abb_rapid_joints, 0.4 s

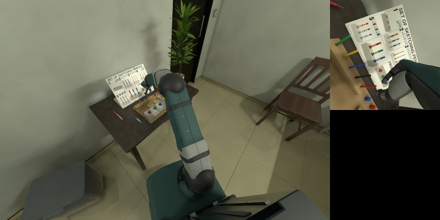R joints -3 44 79 11 -37, 780 33 127, 25 -34 -90, 85 52 3, 10, tips 15 29 124, 15 65 126, 6 44 75. Torso joints 529. Base. Camera 14 148 728, 62 -21 -75, -32 -95 0
MoveAbsJ [-3.3,43.9,79.3,11.4,-36.5], vmax, fine, tool0;
g_MoveTo 10.3;
Set_thumb [15.0,28.9,124.3];
Set_index [15.3,64.7,125.5];
Set_middle [6.1,43.7,74.5];
Set_torso [528.9];
Set_base [0.0,0.0,0.0];

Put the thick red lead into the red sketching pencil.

MoveAbsJ [-3.3,44.2,79.7,10.5,-36.5], vmax, fine, tool0;
g_MoveTo 10.4;
Set_thumb [15.1,29.4,124.4];
Set_index [15.3,65.1,125.4];
Set_middle [6.1,43.7,75.0];
